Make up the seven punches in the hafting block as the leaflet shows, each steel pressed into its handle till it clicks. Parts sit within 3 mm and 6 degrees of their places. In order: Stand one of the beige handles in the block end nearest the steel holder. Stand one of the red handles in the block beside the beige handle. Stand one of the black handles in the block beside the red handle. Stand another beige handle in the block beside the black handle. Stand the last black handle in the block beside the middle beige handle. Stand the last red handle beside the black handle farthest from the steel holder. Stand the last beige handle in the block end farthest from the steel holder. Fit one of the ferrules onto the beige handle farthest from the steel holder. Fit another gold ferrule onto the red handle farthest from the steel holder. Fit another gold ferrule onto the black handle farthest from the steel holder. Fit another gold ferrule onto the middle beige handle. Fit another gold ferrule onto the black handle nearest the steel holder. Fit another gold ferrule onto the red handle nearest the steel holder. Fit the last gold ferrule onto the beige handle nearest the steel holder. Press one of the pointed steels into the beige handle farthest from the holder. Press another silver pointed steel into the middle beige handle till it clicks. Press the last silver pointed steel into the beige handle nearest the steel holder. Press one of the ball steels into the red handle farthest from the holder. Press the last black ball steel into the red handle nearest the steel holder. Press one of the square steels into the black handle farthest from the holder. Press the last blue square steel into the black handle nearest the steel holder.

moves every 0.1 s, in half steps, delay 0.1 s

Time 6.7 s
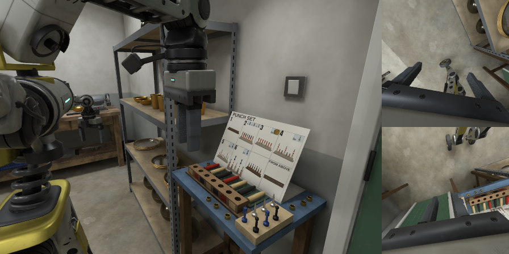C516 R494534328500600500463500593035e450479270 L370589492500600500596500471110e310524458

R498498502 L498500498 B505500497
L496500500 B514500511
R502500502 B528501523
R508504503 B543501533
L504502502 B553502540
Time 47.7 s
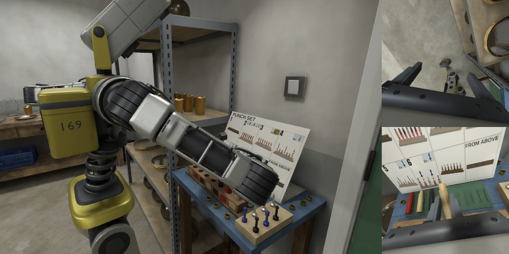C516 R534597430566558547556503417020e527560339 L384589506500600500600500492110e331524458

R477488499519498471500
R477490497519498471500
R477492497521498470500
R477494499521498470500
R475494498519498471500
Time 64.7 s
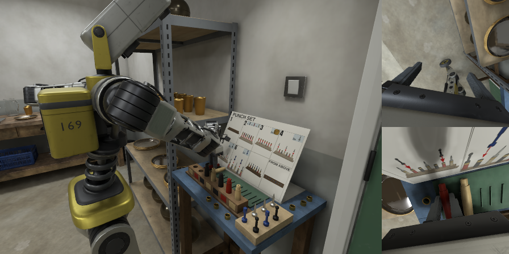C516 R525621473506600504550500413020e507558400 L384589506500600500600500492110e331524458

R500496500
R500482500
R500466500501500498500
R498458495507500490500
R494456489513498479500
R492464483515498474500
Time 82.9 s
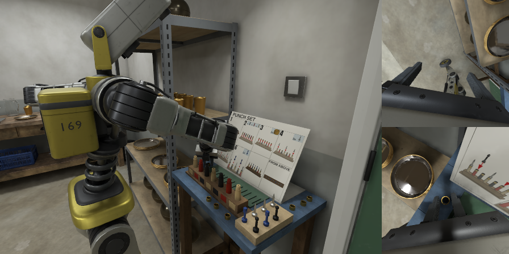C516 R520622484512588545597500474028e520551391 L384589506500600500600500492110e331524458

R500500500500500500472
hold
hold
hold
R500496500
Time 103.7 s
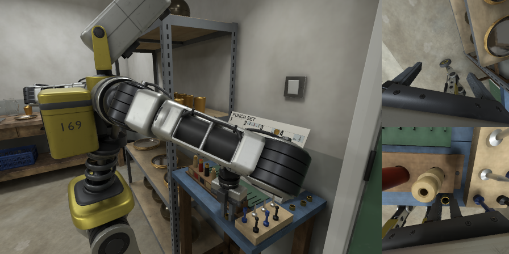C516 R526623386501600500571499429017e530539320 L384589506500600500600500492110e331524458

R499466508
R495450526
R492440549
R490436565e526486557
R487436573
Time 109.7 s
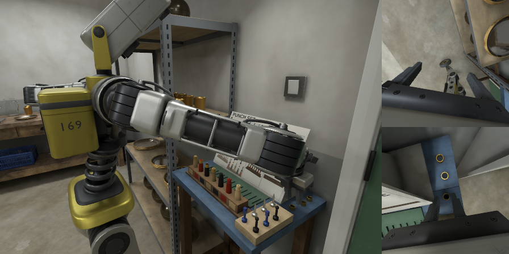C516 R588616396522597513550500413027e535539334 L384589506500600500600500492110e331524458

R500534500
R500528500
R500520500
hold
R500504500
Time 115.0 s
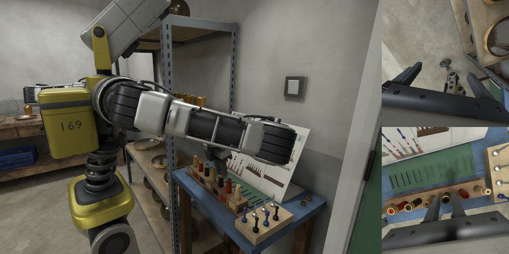C516 R526597418523597513550500413027e538536342 L384589506500600500600500492110e331524458

R576454485508494491500
R593460481510492487500
R600466479511492485500
R603468478511492485500
R603472478511492485500
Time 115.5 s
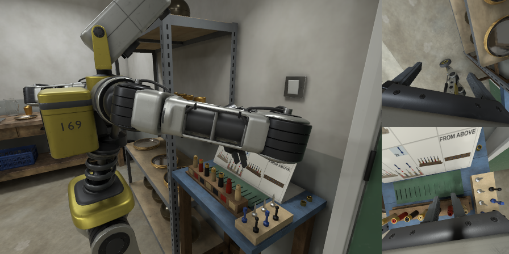C516 R549586414532592523555501417027e536529328 L384589506500600500600500492110e331524458

R603478478511492483500
R605482477511492483500
R605486477511492483500
R605492477511492485500
R603500477511492485500
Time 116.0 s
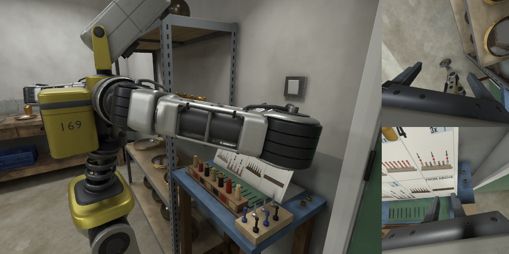C516 R578580408543584535562501421027e532528320 L384589506500600500600500492110e331524458

R598514479511492485500
R588538481510494487500
R568564488509494489500
R537588494
R514600497502498496500e503532523
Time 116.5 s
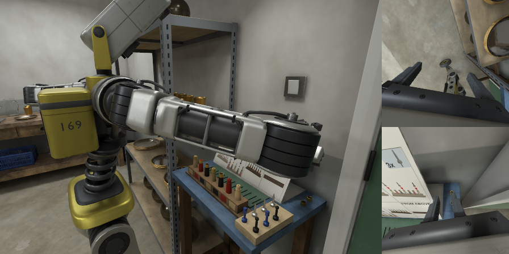C516 R601590402549575544567500426027e532533322 L384589506500600500600500492110e331524458

R502602501501500498500
R497588501
R497562501
R498536499
R497516501
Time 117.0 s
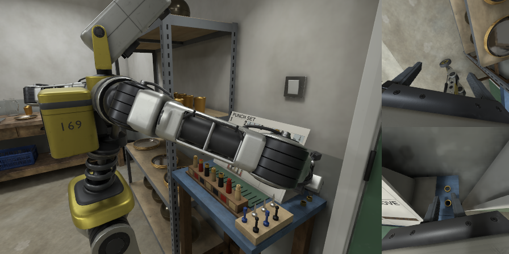C516 R602611402550574545567500426027e533541327 L384589506500600500600500492110e331524458

hold
hold
hold
R500510500
R501522498
R501532498
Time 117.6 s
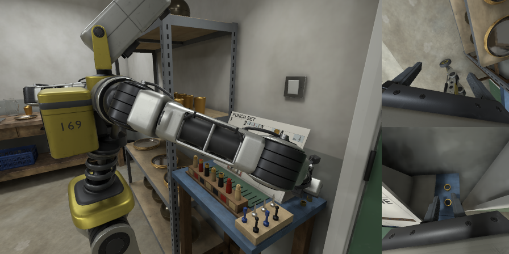C516 R602614402550574545567500426027e532542328 L384589506500600500600500492110e331524458

R500536500
R500530500
R500520500
hold
hold
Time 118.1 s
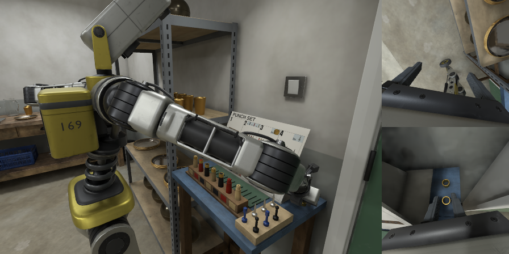C516 R602621402550574545567500426027e532545331 L384589506500600500600500492110e331524458

R500500500
R500500500500500500472
hold
hold
hold
R500490500
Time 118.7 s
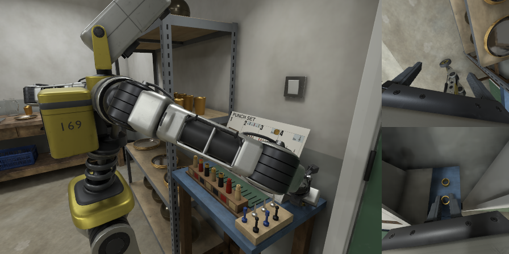C516 R602621402550574545567500426018e532545331 L384589506500600500600500492110e331524458

R500472500
R501448498
R498424499
R488408502500502500500
R472406504499506502500
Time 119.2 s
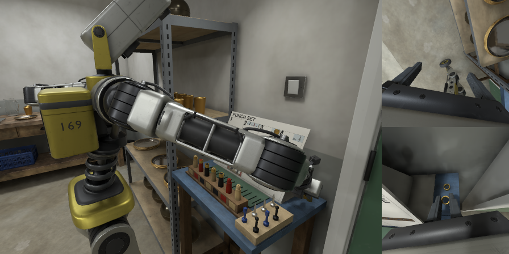C516 R601608402550574545567500425018e532538324 L384589506500600500600500492110e331524458

R450416505499510502500
R428434506500514500500
R414452507500516500500
R407468508500518500500
R403478509500520500500
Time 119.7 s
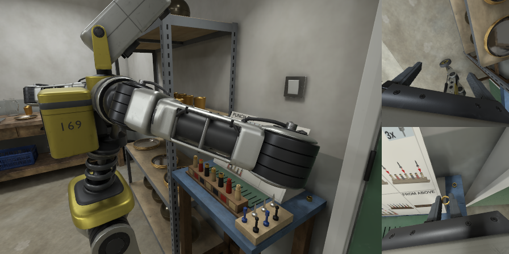C516 R584589403555574538558500418018e529533316 L384589506500600500600500492110e331524458

R398484509500520500500
R398492509500520500500
R396500510499520502500
R396508510499520502500
R396516510499520502500e516532555
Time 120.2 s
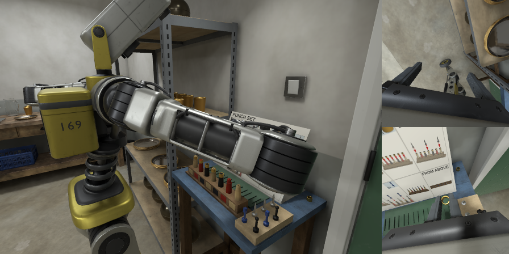C516 R556586406561574528541500409018e531538320 L384589506500600500600500492110e331524458

R400520510500520500500e512544564
R407520508500520500500e506552568
R428526506500514500500e500546556
R459530504500508500500
R484526502
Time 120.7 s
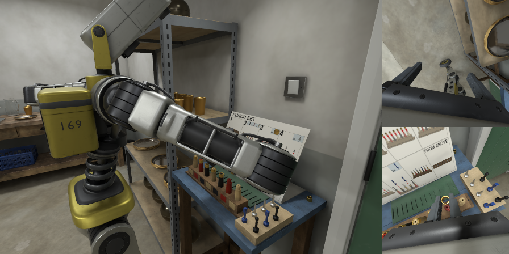C516 R533592408565574518527500404018e532549335 L384589506500600500600500492110e331524458

R496512500499500502500
hold
R500500500
hold
R500502500
R501506498
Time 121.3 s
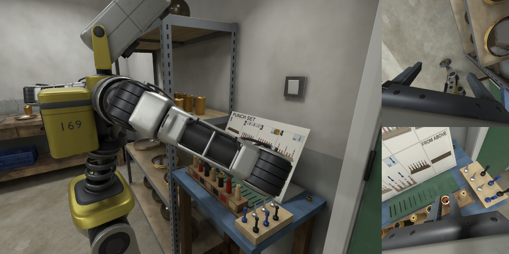C516 R532594408565574517526500403018e531550335 L384589506500600500600500492110e331524458

R502510496
R501512498
R500510500
R500510500
R500510500
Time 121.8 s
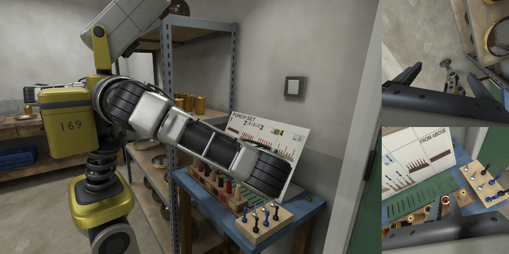C516 R533597407565574517526500403018e531550334 L384589506500600500600500492110e331524458

R500510500
R500510500
R500510500
hold
hold
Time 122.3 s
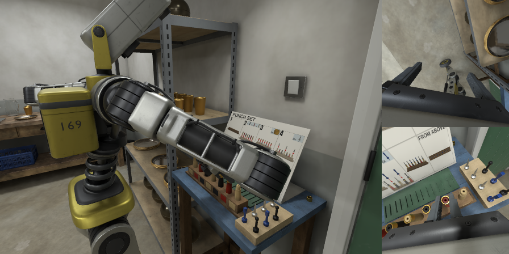C516 R533599407565574517526500403018e530551334 L384589506500600500600500492110e331524458

hold
R500500500500500500515
R500500500500500500510
hold
hold
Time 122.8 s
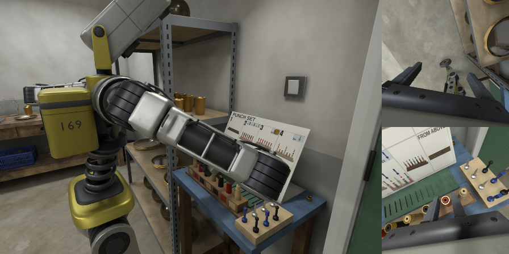C516 R533599407565574517526500403028e530551334 L384589506500600500600500492110e331524458

R500492500
R502474501
R517456501501496498500
R541444500504490495500
R563438501506486492500
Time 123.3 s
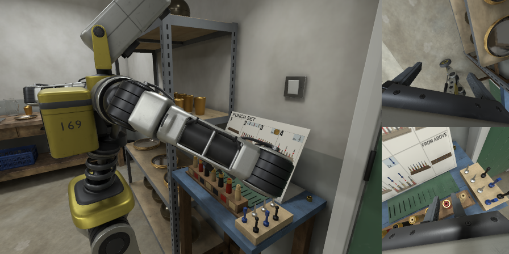C516 R537591407565573520529501404028e532546331 L384589506500600500600500492110e331524458

R575438502506484492500
R582438502507482490500
R582438502507480490500
R582440500507480490500
R586444502507480490500
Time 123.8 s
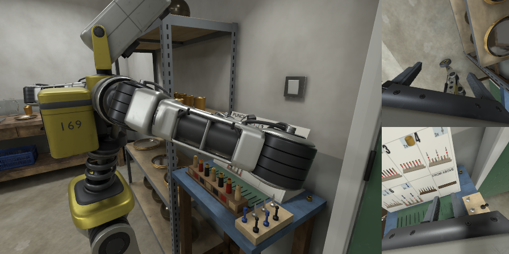C516 R558574408567566536545503411028e530533317 L384589506500600500600500492110e331524458

R588450503507480490500
R591458502509478489500
R595466501509478489500
R597476502507478488500
R596484504507476488500
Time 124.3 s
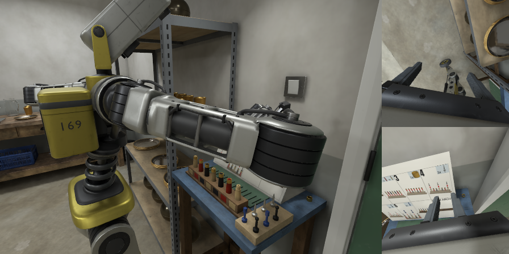C516 R584563408564556553562503422028e527528311 L384589506500600500600500492110e331524458

R597492502509476489500
R588504503508478491500
R571518502506482492500
R558526503504486491500e517490527
R543528501503490493500
